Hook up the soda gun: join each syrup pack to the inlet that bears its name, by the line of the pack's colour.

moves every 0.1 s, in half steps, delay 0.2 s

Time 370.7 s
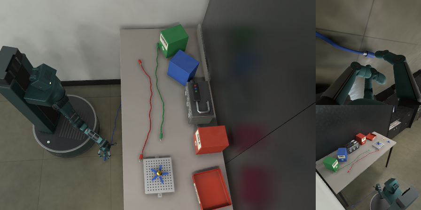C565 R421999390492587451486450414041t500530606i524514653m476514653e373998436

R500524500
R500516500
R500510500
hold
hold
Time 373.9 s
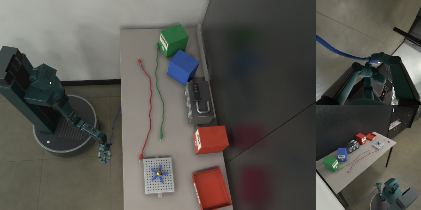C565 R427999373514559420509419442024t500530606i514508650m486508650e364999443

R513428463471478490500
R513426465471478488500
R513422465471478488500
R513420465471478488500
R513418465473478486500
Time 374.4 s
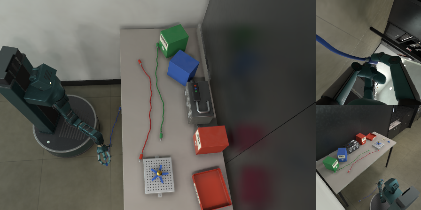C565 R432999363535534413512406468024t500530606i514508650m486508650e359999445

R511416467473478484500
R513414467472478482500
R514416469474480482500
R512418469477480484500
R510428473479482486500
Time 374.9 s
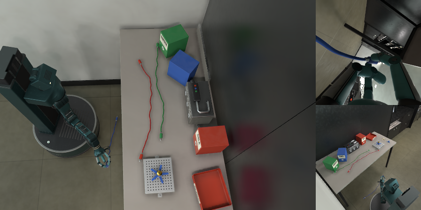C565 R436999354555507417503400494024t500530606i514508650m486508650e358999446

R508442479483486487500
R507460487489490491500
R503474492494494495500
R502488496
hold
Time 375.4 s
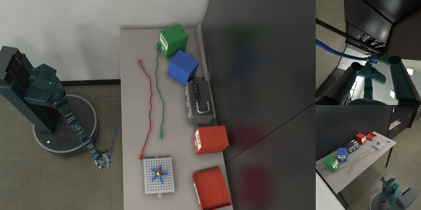C565 R438993348566486426491401510024t500530606i514508650m486508650e360999443

hold
R500498500
R500496500
R500490500e500492500
R500484500e498484502
R500478500e498476502
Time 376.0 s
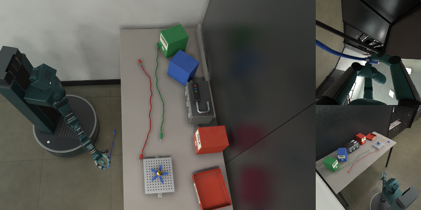C565 R439991348567485427490401511024t500530606i514508650m486508650e360999443

R500472500e498470502
R500464500e498464502
R500458500e500460500
R500454500e500458500
R500448500e502456498
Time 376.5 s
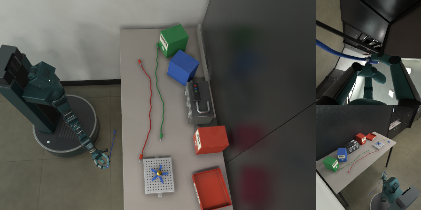C565 R439984348567485427490401511024t500530606i514508650m486508650e360993443

R500448500e502456498
R500454500e500458500
R500460500e498458502
R500458500e500458500
R500458500e500458502
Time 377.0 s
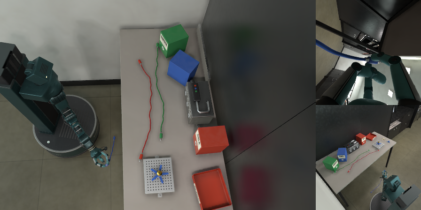C565 R439971348567485427490401511024t500530606i514508650m486508650e361982442

R500458500e500458500
R500458500e500458500
R500458500e500458502
R500456500e500458500
R500458500e500458500
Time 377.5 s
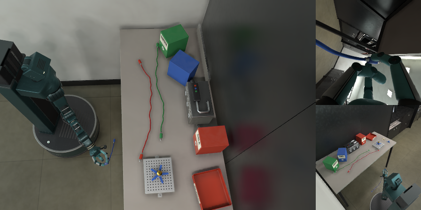C565 R439960348567485427490401511024t500530606i514508650m486508650e361971442

R500460500e498458502
R500456500e500456500
R500456500e500456500
R500454500e500456500
R500458500e500458500
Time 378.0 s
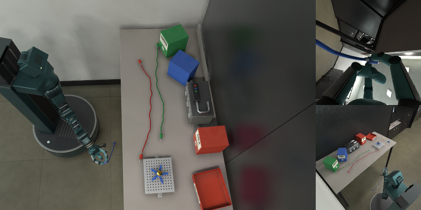C565 R439949348567485427490401511024t500530606i514508650m486508650e361960442

R500458500e500458500
R500460500e498458502
R500456500e500456500
R500456500e500456500
R500454500e500458500
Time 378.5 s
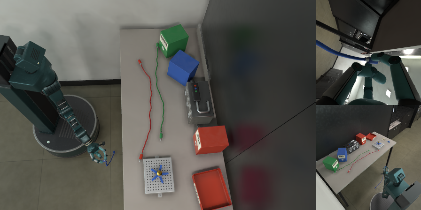C565 R439937348567485427490401511024t500530606i514508650m486508650e361948442

R500456500e500458500
R500458500e498458502
R500458500e498458502
R500456500e500458500
R500458500e500458500
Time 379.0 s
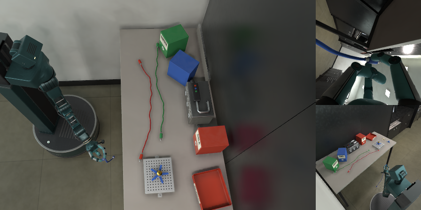C565 R439926348567485427490401511024t500530606i514508650m486508650e361937442

R500458500e498458502
R500460500e498458502
R500456500e500458500
R500458500e500458500
R500458500e500458500
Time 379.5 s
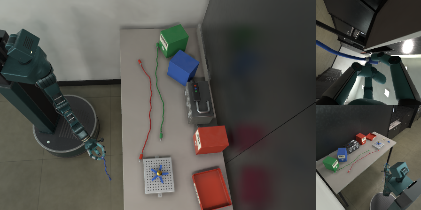C565 R439915348567485427490401511024t500530606i514508650m486508650e361925442

R500458500e498458502
R500458500e500458502
R500456500e500458500
R500458500e500458500
R500458500e498458502
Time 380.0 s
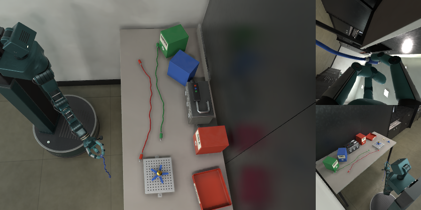C565 R439904348567485427490401511024t500530606i514508650m486508650e361914442

R500464500e498458502
R500470500e496458504
R500476500e498468502
R500482500e498482502
R500490500e500492500
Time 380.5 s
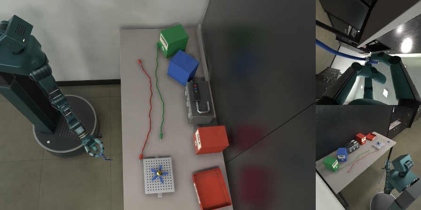C565 R439894348567485427490401511024t500530606i514508650m486508650e360903443

hold
hold
hold
hold
hold
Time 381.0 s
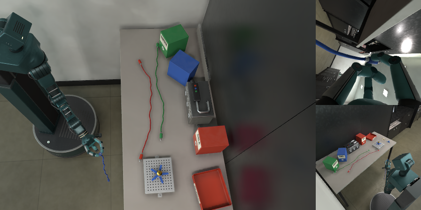C565 R439891348567485427490401511024t500530606i514508650m486508650e360900443

R500496500
R500490500e500494500
R500484500e500484500
R500476500e500476502
R500470502e498470502
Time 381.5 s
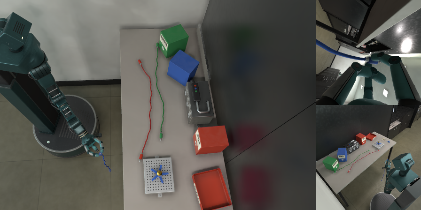C565 R439891348567485427490401511024t500530606i514508650m486508650e360900443

R500464502e498462502
R500458500e500456500
R500452500e500456500
R500444500e502458498
R500446500e502458498
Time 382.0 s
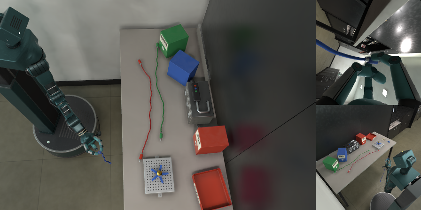C565 R439882348567485427490401511024t500530606i514508650m486508650e360891443

R500454500e500458500
R500458500e500458500
R500458500e500458500
R500458500e500458500
R500458500e500458500
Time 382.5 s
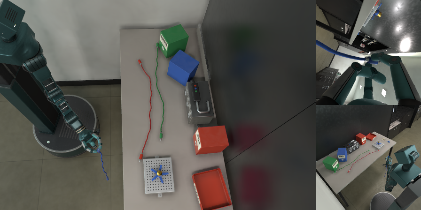C565 R439869348567485427490401511024t500530606i514508650m486508650e361880442

R500458500e500458500
R500458500e500458500
R500460500e498458502
R500458500e500458500
R500456500e500458500
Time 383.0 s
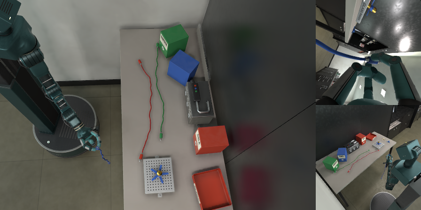C565 R439858348567485427490401511024t500530606i514508650m486508650e361869442

R500456500e500458500
R500460500e498458502
R500458500e500458500
R500456500e500458500
R500458500e500458500
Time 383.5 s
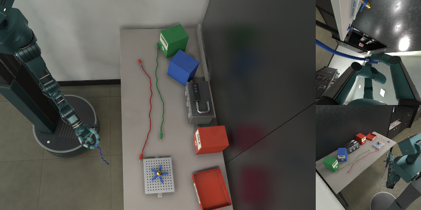C565 R439847348567485427490401511024t500530606i514508650m486508650e361857442

R500456500e500458500
R500458500e498458502
R500456500e500458500
R498460500e498458502
R500458500e498458502
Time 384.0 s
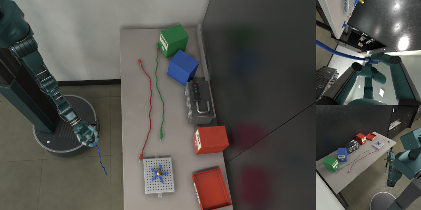C565 R439835348567485427490401511024t500530606i514508650m486508650e361846442

R500458500e500456500
R500454500e500456500
R500456500e500456500
R500456500e500456500
R500456500e500456500
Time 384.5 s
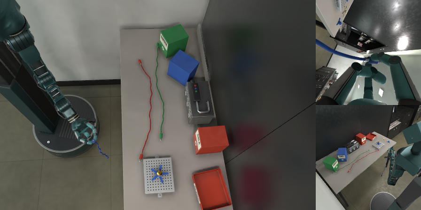C565 R439824348567485427490401511024t500530606i514508650m486508650e361835442

R500456500e500458500
R500456500e500458500
R500458500e500458502
R500460500e498458502
R500466502e498458502
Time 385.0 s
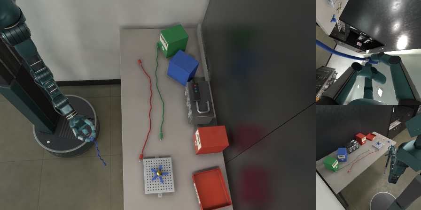C565 R439813348567485427490401511024t500530606i514508650m486508650e361823442

R500472502e496462504
R500480500e498472502
R500486500e500486500
hold
hold
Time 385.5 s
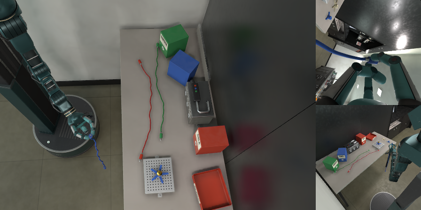C565 R439804348567485427490401511024t500530606i514508650m486508650e360813443

hold
hold
hold
hold
hold
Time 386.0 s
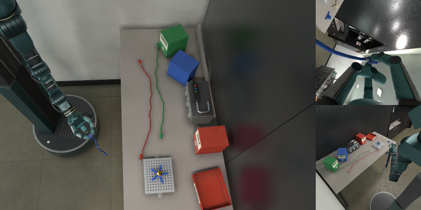C565 R439804348567485427490401511024t500530606i514508650m486508650e360813443

hold
hold
hold
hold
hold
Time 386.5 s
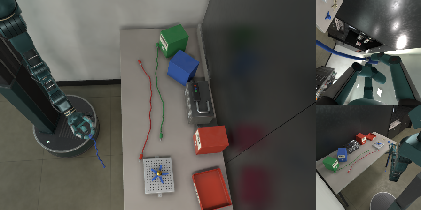C565 R439804348567485427490401511024t500530606i514508650m486508650e360813443

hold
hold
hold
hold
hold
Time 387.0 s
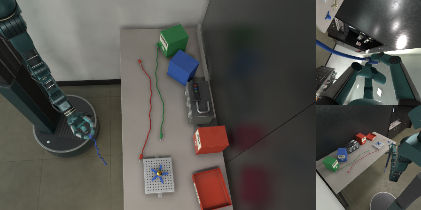C565 R439804348567485427490401511024t500530606i514508650m486508650e360813443

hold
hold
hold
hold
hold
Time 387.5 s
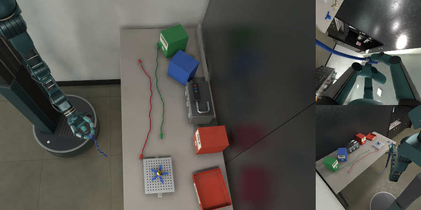C565 R439804348567485427490401511024t500530606i514508650m486508650e360813443

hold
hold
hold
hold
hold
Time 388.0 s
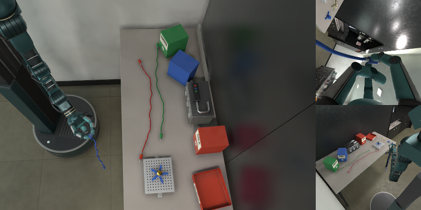C565 R439804348567485427490401511024t500530606i514508650m486508650e360813443

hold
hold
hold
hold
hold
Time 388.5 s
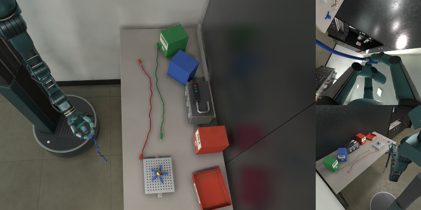C565 R439804348567485427490401511024t500530606i514508650m486508650e360813443

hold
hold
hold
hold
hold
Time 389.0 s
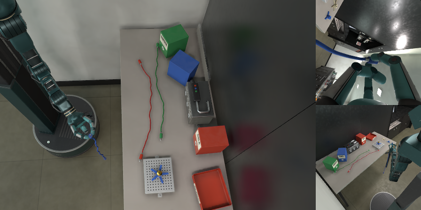C565 R439804348567485427490401511024t500530606i514508650m486508650e360813443

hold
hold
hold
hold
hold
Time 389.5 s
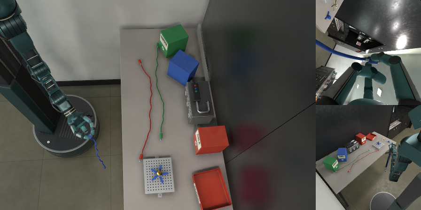C565 R439804348567485427490401511024t500530606i514508650m486508650e360813443

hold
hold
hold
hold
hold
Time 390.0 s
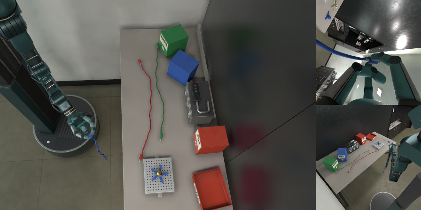C565 R439804348567485427490401511024t500530606i514508650m486508650e360813443

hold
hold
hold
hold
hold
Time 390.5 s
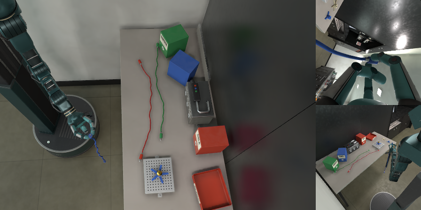C565 R439804348567485427490401511024t500530606i514508650m486508650e360813443

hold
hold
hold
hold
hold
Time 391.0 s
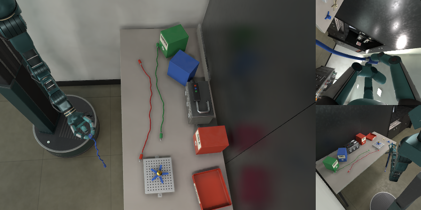C565 R439804348567485427490401511024t500530606i514508650m486508650e360813443

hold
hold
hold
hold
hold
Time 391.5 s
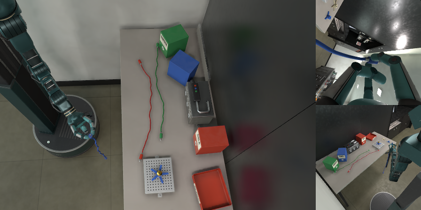C565 R439804348567485427490401511024t500530606i514508650m486508650e360813443

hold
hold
R500492500498498498500
R500480500498496498500
R498464500498494498500
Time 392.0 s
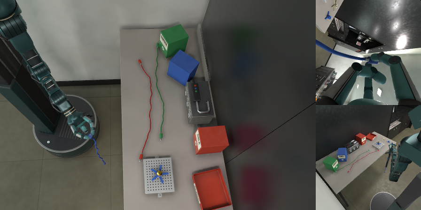C565 R439804348567485427490401511024t500530606i514508650m486508650e360813443

R498448498498490496500
R500428498496486494500
R500412498494484495500
R498402498494482495500
R498398496496480494500
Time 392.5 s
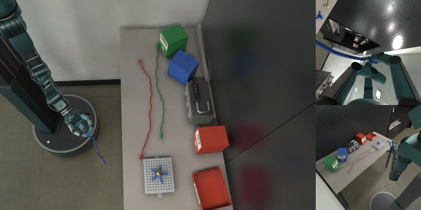C565 R439792348571481433486402513024t500530606i514508650m486508650e362812440

R500398496495480492500
R500398498493480493500
R500398498493480493500
R500396498495480492500
R502396498495480492500
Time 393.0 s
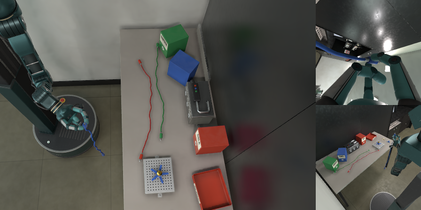C565 R439766348580473447478404515024t500530606i514508650m486508650e368809424

R504398498495480492500
R510398497497480492500
R514398499497480492500
R522396500497480492500
R530398502497480492500
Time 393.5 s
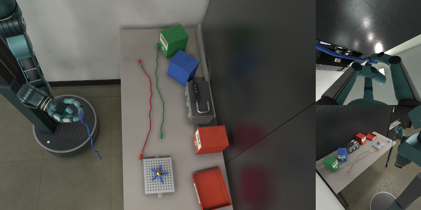C565 R440739348587466463469406513024t500530606i514508650m486508650e373799402

R540398503497480492500
R547398506498480494500
R555402510498480496500
R561410513500482498500
R570426518500482498500
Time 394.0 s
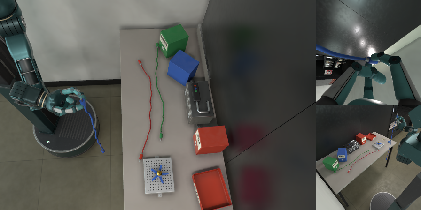C565 R449711348589460480461408509024t500530606i514508650m486508650e382780384

R574444526500480500500
R577464530500480500500
R579482534500482500500
R579496538500482500500
R580502542500480500500
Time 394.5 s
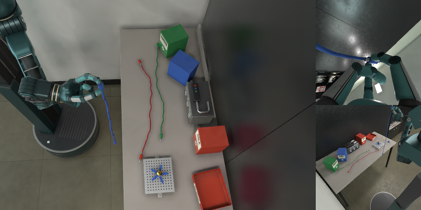C565 R467693354591459497459409502024t500530606i514508650m486508650e395762378

R576508546500480500500
R570514550500482500500
R563520553500482500500
R555526558500480500500
R547528562500480500500
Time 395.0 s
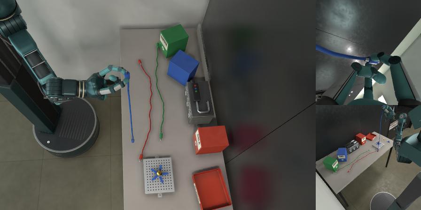C565 R488694366590459513459409495024t500530606i514508650m486508650e407758384

R539530565500480500500
R529528566500480500500
R521528566500482502500
R513524565500482502500
R507520566500480500500
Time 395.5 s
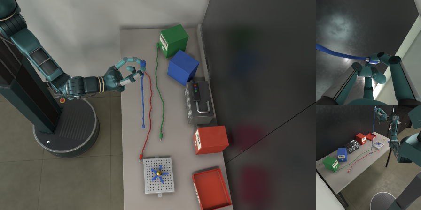C565 R500702383586459529461409487024t500530606i514508650m486508650e414761392

R503518566500480500500
R497516566500480500500
R493514565500480500500
R489514565498480500500
R483516564498480500500
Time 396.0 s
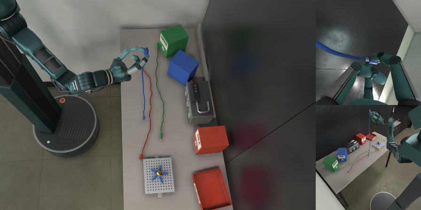C565 R501707401580459543464409481024t500530606i514508650m486508650e416766399

R477520564500482500500
R471524563500484502500
R465528563498488502500
R461534563496490502500
R459542564496492504500
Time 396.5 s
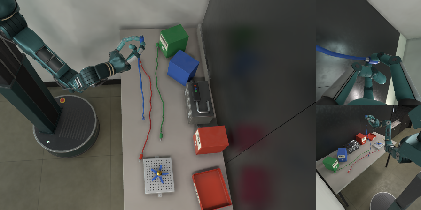C565 R496712418572460556468409475024t500530606i514508650m486508650e417772404

R459548564494494504500
R459556564494496504500
R457566564495496506500
R457572564495494506500
R459576562493494507500
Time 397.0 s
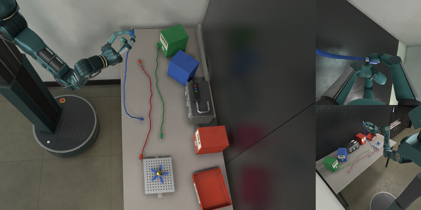C565 R486724435570465562473407477024t500530606i514508650m486508650e411785413

R459580560493496507500
R459582558495496506500
R458580552495494506500
R460580545495494506500
R461580537495496506500
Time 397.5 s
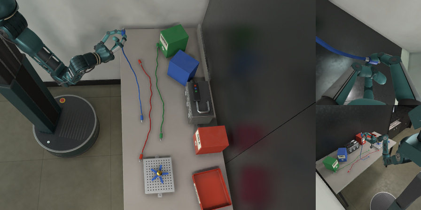C565 R474745451570472566480404481024t500530606i514508650m486508650e398799426

R464578531493496507500
R468574525492496505500
R473564518494496504500
R479550512496496504500
R486534505
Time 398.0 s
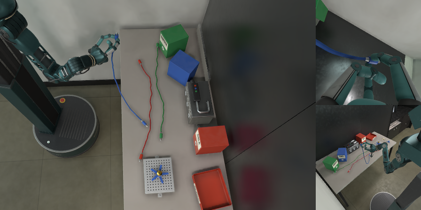C565 R464766461569480570485402486024t500530606i514508650m486508650e381809436

R494520500
R498508500
hold
hold
hold
